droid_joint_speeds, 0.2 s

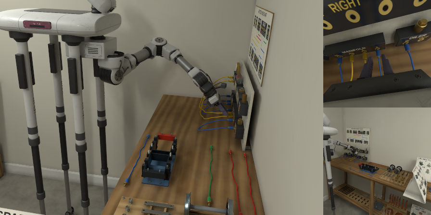R joints -61 109 105 111 118 46 -69, 847 71 103, 65 1 -76, 2 -100 0, 25. Torso joints 683. Base. Camera 740 -1475 717, -14 92 -37, 98 17 4

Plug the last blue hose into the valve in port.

[-0.07, 0.01, -0.30, 0.36, 0.03, 0.86, -0.76, 0.77, -0.001, 0.000, 0.000, 0.00]
